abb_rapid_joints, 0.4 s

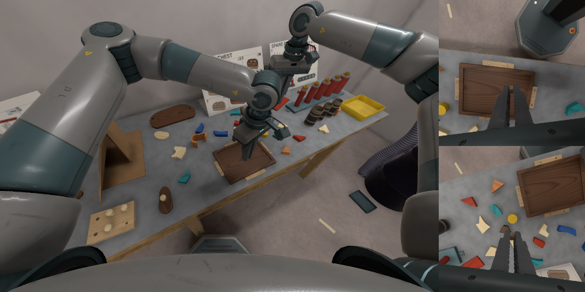R joints 98 39 -87 90 -84 98 -131, 656 -242 217, 0 0 -100, -6 100 0, 8. L joints 100 3 -96 111 -83 81 -31, 432 -102 138, 0 0 -100, -67 75 0, 9. Torso joints 741. Base. Head 0 52. Camera 133 -3 579, 62 0 -79, 0 -100 0
T_ROB_R: MoveAbsJ [98.2,38.8,-86.9,90.5,-83.8,98.0,-131.3], vmax, fine, tool0;
T_ROB_R: g_MoveTo 8.4;
T_ROB_L: MoveAbsJ [100.2,2.8,-96.5,111.3,-82.9,80.9,-30.8], vmax, fine, tool0;
T_ROB_L: g_MoveTo 8.6;
Set_torso [740.9];
Set_base [0.0,0.0,0.0];
Set_head [0.0,51.7];

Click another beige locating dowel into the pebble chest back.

T_ROB_R: MoveAbsJ [98.3,38.8,-86.9,90.7,-83.8,98.1,-131.1], vmax, fine, tool0;
T_ROB_R: g_MoveTo 0.0;
T_ROB_L: MoveAbsJ [100.2,2.9,-96.5,111.5,-83.0,80.9,-30.7], vmax, fine, tool0;
T_ROB_L: g_MoveTo 0.1;
Set_base [47.0,-92.1,0.0];
